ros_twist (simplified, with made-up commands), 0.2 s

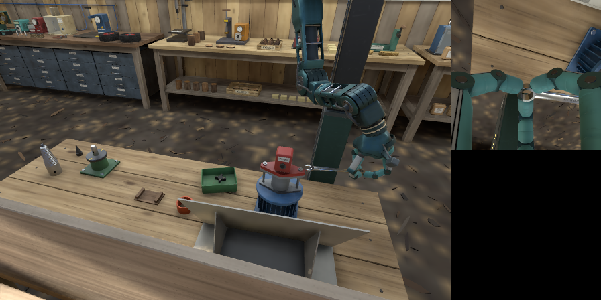R -191 383 199, 2 0 -100, 99 -16 2, 13, tips 0 -13 134, 13 7 134, -14 8 135. Base. Camera -11 1066 692, 29 -78 -56, -94 -34 -1

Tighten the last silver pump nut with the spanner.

twist: {linear: {x: -0.002, y: -0.002, z: 0.003}, angular: {x: 0.00, y: 0.00, z: 0.00}}
gripper: {position: 0.000}
thumb: {thumb_x: 0.000, thumb_y: 0.000, thumb_z: 0.000}
index: {index_x: 0.000, index_y: 0.000, index_z: 0.000}
middle: {middle_x: 0.000, middle_y: 0.000, middle_z: -0.005}
cmd_vel: {linear: {x: 0.000, y: 0.000}, angular: {z: 0.00}}
